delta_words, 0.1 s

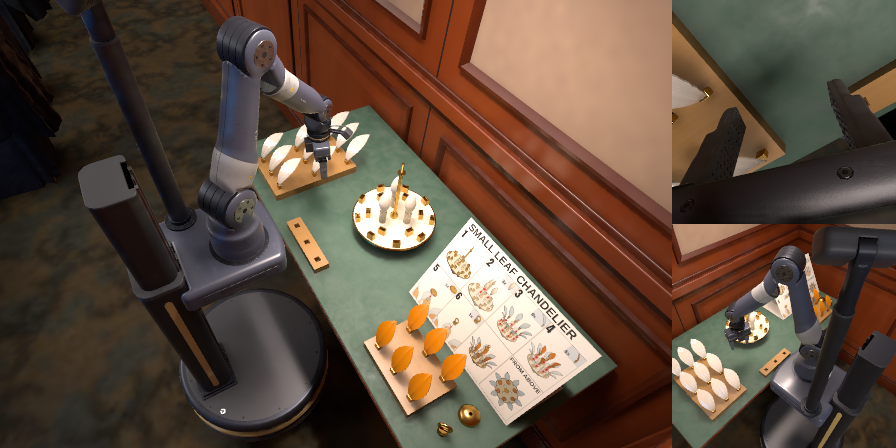R -35 938 992, 5 100 0, 17 -1 -99, 67. Base. Camera 1096, 1 78 63, 100 -1 0

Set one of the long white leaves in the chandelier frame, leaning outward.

R left 51 down 7 away 33 tipnear 1 ccw 8 tipleft 5
